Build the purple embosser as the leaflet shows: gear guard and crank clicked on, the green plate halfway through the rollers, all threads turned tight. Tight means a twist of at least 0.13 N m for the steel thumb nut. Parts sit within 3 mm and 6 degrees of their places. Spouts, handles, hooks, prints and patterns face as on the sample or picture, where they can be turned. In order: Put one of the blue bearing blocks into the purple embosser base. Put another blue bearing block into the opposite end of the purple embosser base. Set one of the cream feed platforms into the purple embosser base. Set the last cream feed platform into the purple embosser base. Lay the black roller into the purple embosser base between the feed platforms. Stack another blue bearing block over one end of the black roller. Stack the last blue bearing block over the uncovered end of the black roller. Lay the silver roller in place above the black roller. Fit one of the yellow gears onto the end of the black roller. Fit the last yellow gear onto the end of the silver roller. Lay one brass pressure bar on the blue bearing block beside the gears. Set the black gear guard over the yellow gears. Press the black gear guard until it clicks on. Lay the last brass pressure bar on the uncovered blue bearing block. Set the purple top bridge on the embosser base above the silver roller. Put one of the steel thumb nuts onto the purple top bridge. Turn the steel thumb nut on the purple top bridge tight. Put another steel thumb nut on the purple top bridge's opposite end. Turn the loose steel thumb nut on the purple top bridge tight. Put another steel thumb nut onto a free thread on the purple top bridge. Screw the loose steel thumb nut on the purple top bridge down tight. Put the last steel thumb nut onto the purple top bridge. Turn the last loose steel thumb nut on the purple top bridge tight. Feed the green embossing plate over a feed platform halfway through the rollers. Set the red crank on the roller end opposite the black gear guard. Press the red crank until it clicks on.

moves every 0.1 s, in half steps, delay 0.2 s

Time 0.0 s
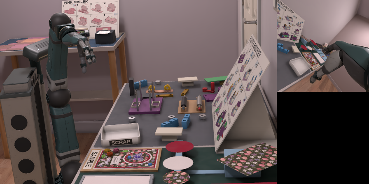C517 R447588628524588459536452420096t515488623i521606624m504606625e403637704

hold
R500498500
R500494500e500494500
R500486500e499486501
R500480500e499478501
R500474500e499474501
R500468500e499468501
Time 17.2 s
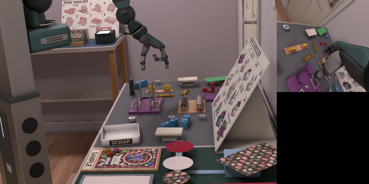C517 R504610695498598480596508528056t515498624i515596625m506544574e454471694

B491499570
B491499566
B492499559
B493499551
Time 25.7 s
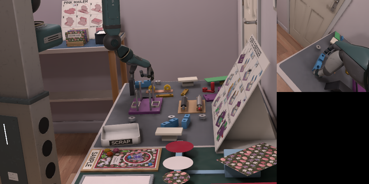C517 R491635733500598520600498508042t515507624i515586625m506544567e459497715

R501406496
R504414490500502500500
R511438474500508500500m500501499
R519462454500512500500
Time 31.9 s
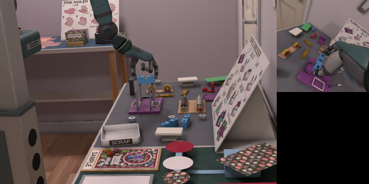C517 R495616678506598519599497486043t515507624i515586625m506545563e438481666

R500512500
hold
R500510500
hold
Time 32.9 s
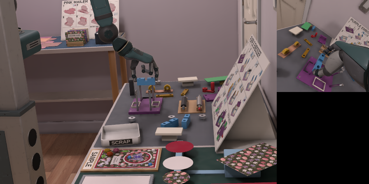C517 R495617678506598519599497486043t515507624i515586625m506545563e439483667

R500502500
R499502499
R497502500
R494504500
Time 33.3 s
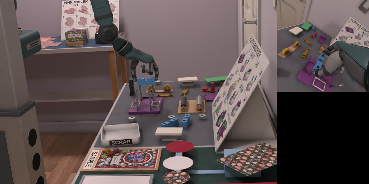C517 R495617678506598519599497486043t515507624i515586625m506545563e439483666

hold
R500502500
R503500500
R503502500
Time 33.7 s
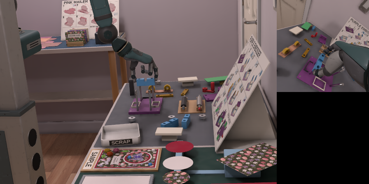C517 R494618678506598519599497486043t515507624i515586625m506545563e439483667

R501504499
hold
hold
hold
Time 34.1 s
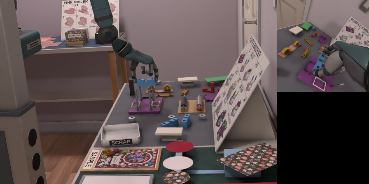C517 R495619678506598519599497486043t515507624i515586625m506545563e440484666

R500512500
R500528500
R500542500
R500550500
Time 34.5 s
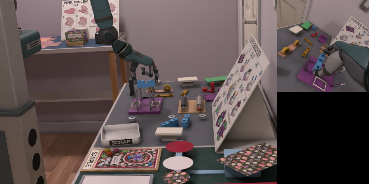C517 R495620678506598519599497486043t515507624i515586625m506545563e440484667

R500550500
R500544500
R500532500
R500518500
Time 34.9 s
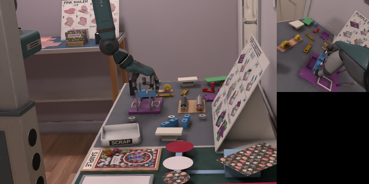C517 R495631678506598519599497486043t515507624i515586625m506545563e446493667

R500508500
hold
hold
Rt501513500i501488500
Rt501500500i500499500
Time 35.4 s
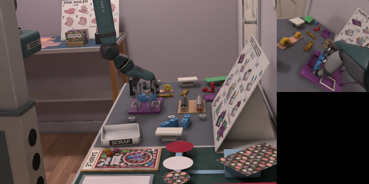C517 R495634678506598519599497486043t515507624i515586625m506545563e448497667

Rt500498500i500502500
Rt500496500i500504500
Rt499493500i500507500m500499503
Ri500507500m500500506
Rt500497500i500504500m500500506
Rm500500506
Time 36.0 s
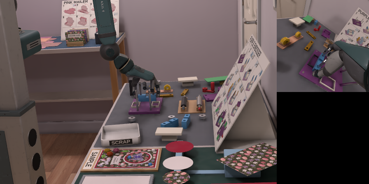C517 R495634678506598519599497486052t515501624i515592626m506544564e448498667

R500490500i500499500m500499505
R500474500t500501500m500499504
R500450500m500500503
R497424500
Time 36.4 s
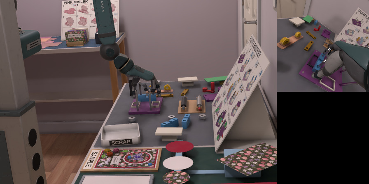C517 R495634678506598519599497486055t515499624i515594625m506544571e448497667

R500416500
R500424500
R503448494501504501500t500498500i500502500
R505472483503508503500
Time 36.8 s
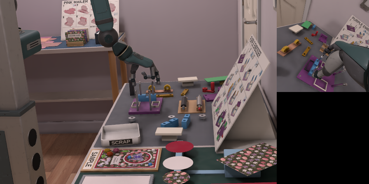C517 R495619678506598519599496486053t515500624i515594625m506544574e440484667

R509490467507516504500
R516498451511524503500
R518500440513530504500
R519500433514532502500
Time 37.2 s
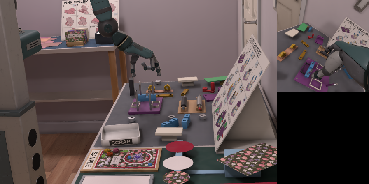C517 R496612675506598521598499479056t515498624i515596625m506544574e436478664

R521500432514534502500
R519502430514534502500
R519502430514534502500
R519500427514534502500
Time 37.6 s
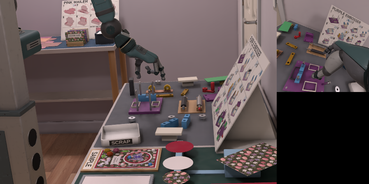C517 R500612662510595529590504457057t515498624i515596625m506544574e437479657

R519500427514534502500
R519500427514534500500
R519500427514534500500
R518500426514534500500
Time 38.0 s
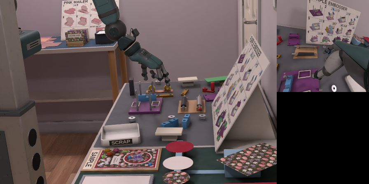C517 R505612647516592537576512436057t515498624i515596625m506544574e437481649

R519500425514534500500
R519502425514534500500
R518506432513530498500
R513516443510524498500
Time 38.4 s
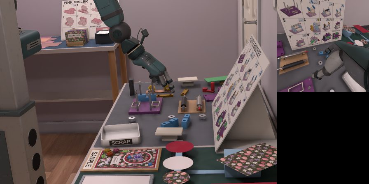C517 R510612630528586542555521419057t515498624i515596625m506544574e438484640

R509534459507518498500
R506556476504510498500
R502562486
R500550494500502500500
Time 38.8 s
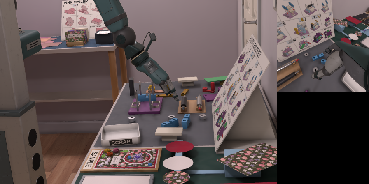C517 R513616621535583542542527413057t515498624i515596625m506544574e440488636

R499530499
R499512499
R499502499
hold
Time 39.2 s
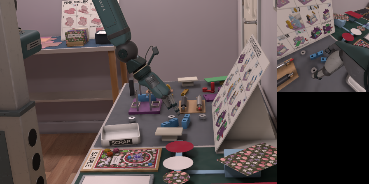C517 R514626619536583542540527412057t515498624i515596625m506544574e444497634

hold
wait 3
R499516501
R499532501501500501500
R500540500
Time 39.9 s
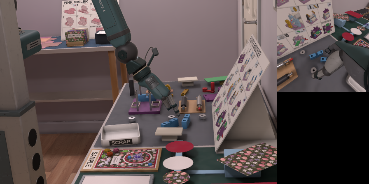C517 R513627619537583542540527412057t515498624i515596625m506544574e444498634

R506534497
R514520491500500500500
R525506485
R533500482
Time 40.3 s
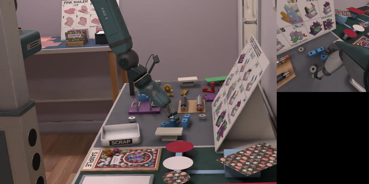C517 R514634619536583543539528412057t515498624i515596625m506544574e447505633

R535500483
R538500489
R540500496
R538500503500498500500
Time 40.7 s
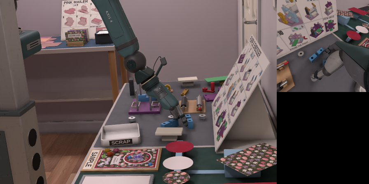C517 R520635616536583542539528412057t515498624i515596625m506544574e448507632

R537498507500496500500
R534498513499496499500
R527498515499496499500
R516488507
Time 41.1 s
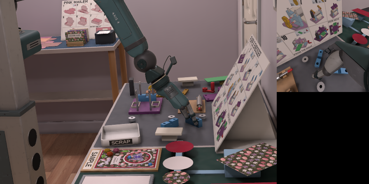C517 R529635616535583543541528413057t515498624i515596625m506544574e449511633

R504478498
R498470496497496500500
R500468497494492500500
R499480499490486502500
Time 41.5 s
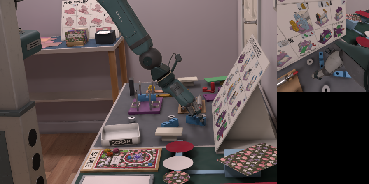C517 R533632617534583544543528414057t515498624i515596625m506544574e450511634

R499492499484478502500
R499498499482474502500
R500498500479472502500
R500498500479470502500
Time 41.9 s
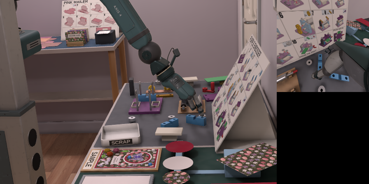C517 R532628617529587540551521417057t515498624i515596625m506544574e449507635

R500498500479470502500
R499498499477470501500
R499498499477472501500
R500498500479474502500
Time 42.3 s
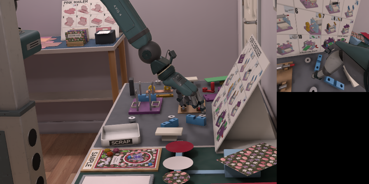C517 R532628616520593531568510428057t515498624i515596625m506544574e449507635

R499500501480476503500
R499500501484482502500
R499500501490488502500
hold
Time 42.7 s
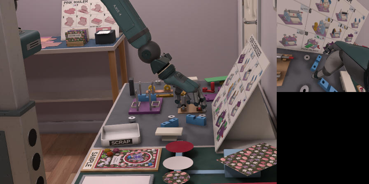C517 R531628615513597519582500442057t515498624i515596625m506544574e449507635

hold
R500500500500500500500
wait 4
R504502498503504497500
R510504498504508496500
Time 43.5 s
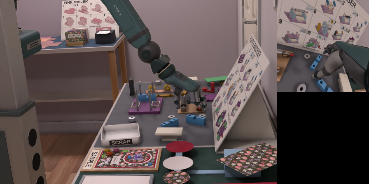C517 R531628615512598516585499447057t515498624i515596625m506544574e449507635

R514508497507510496500
R516512498508512494500
R510522498507508496500
R504532498503504497500
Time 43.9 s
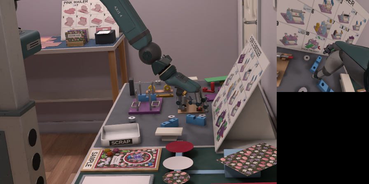C517 R533629615515597519581498442057t515498624i515596625m506544574e450510635

R501534499
R500528500
R500516500
hold
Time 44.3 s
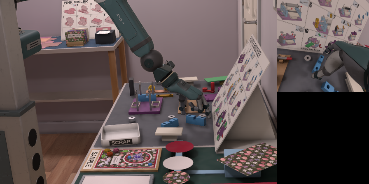C517 R534635615518596521580498440057t515498624i515596625m506544574e451515634

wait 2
Rt500506500i500496500
hold
Rt500506500i500496500
Rt500506500i500496500
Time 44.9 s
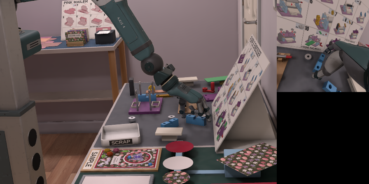C517 R535637615518596521580498440055t515499624i515595626m506544574e451516634

Rt500506500i500496500
Rt500505500i500496500
Rt500501500i500499500
Rt501509500i501491500m500500499
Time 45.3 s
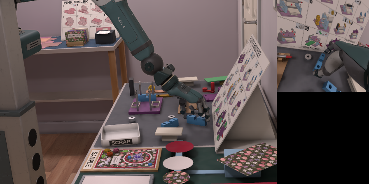C517 R535637615518596521580498440044t515507624i515589625m506544574e451516634

Rt501519499i501481500m500500497
Rt502525497i502475498
Rm500500497
Rt501526497i502475498m500500497
Rt501525497m500500497
Rm500500497
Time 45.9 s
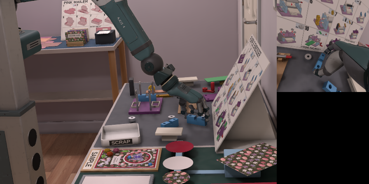C517 R535637615518596521580498440042t515509624i515588626m506544570e451516634

hold
R500490500m500500497
R500474500
R499452501
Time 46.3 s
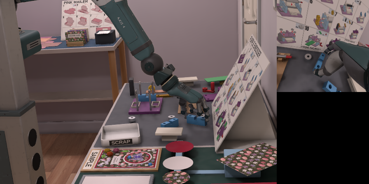C517 R535636615518596521580498440042t515508624i516587626m506544567e451516634

R500424500m500500497
R499410501
R499408504
R493424516500498500500
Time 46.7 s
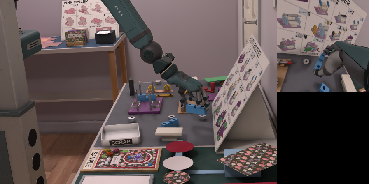C517 R535624615518596521580498440042t515508624i516587626m506544564e449508635

R487446531500496500500
R480470553501492501500
R469488576500488503500
R463498592500486500500
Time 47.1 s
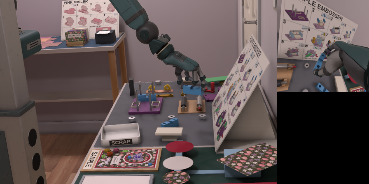C517 R532610620518596521581498441042t515508624i516587626m506544563e444494638

R460500597500484500500
R460500600500484500500
R460500600500482500500
R462500601501482501500
